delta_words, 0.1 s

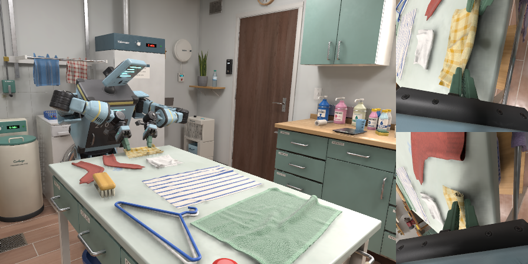R -375 413 1518, 41 73 -55, -48 68 56, 12. L -270 414 1604, 10 67 -73, -46 68 57, 4. Base. Camera 1300, 1 20 98, 100 -3 0

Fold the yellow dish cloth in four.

R right 2 up 3 near 1 tipaway 0 open 10 L right 1 up 2 near 2 tipaway 0 open 18 B500500500
